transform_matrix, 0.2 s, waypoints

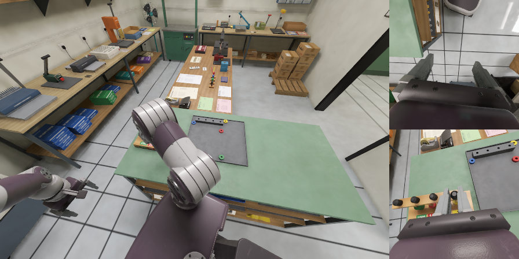R 346 -462 206, 18 -74 -65, -97 -24 1, 20. L 435 13 213, 0 0 -100, -11 99 0, 94. Base. Head -65 50. Camera -25 -70 804, 27 -58 -77, -90 -43 0
right matrix: 0.160 -0.971 0.175 0.346 -0.635 -0.237 -0.735 -0.462 0.756 0.007 -0.655 0.206; gripper: 0.020
left matrix: -0.994 -0.114 -0.002 0.435 -0.114 0.994 -0.003 0.013 0.002 -0.003 -1.000 0.213; gripper: 0.094
base: 0.000 0.000 0.000
head: -1.131 0.873

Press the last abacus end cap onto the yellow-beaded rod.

right matrix: 0.152 -0.971 0.184 0.352 -0.623 -0.239 -0.745 -0.454 0.767 -0.001 -0.642 0.197; gripper: 0.000
left matrix: -0.994 -0.114 -0.002 0.435 -0.114 0.994 -0.003 0.013 0.002 -0.003 -1.000 0.212
